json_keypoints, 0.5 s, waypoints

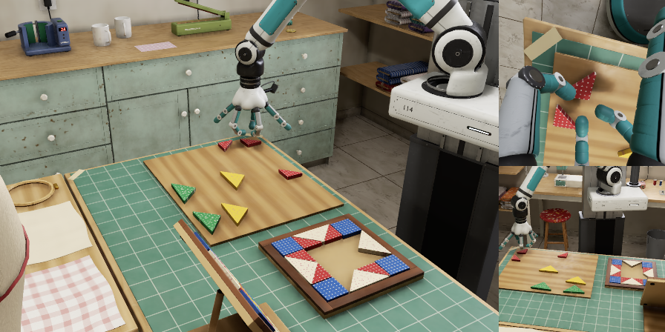R 281 -498 50, 0 0 -100, 83 56 0, 36, tips 0 -26 133, 111 -36 131, 15 21 133, -15 21 132, -113 -36 129. Base. Camera 1314 585 727, -61 -64 -47, -73 69 1
{"arm": {"points": [281.2, -498.5, 170.0, 257.7, -514.1, 50.1, 303.9, -482.6, 50.0], "thumb": [0.0, -25.9, 132.6], "index": [110.9, -36.1, 131.0], "middle": [15.3, 20.6, 133.1], "ring": [-15.4, 21.2, 132.3], "little": [-113.0, -36.5, 128.9]}, "base": [0.0, 0.0, 0.000]}

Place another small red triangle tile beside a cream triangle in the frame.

{"arm": {"points": [281.8, -497.4, 135.8, 258.3, -512.7, 15.8, 305.5, -482.3, 15.8], "thumb": [0.0, -26.6, 132.6], "index": [112.6, -36.9, 129.3], "middle": [15.4, 20.7, 133.0], "ring": [-15.4, 21.3, 132.2], "little": [-112.4, -36.5, 128.6]}, "base": [0.1, 0.0, 0.000]}
